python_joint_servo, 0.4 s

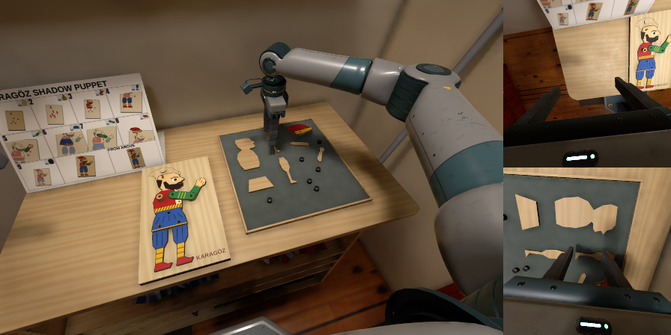R joints 83 36 -87 80 84 -87 -40, 702 -250 73, 0 1 -100, 100 -10 0, 65. L joints 104 65 -83 107 -78 107 -135, 529 410 296, 0 0 -100, 0 -100 0, 128. Torso joints 630. Base. Head -16 49. Camera 131 -21 602, 63 -18 -75, -28 -96 0
right.servo_j([1.445, 0.624, -1.520, 1.399, 1.474, -1.522, -0.700])
right.gripper.move(0.065)
left.servo_j([1.817, 1.126, -1.444, 1.874, -1.360, 1.868, -2.356])
left.gripper.move(0.128)
torso.move(0.630)
base.move(0.000, 0.000, 0.000)
head.move(-0.279, 0.849)

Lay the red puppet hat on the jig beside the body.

right.servo_j([1.442, 0.660, -1.497, 1.123, 1.476, -1.517, -1.089])
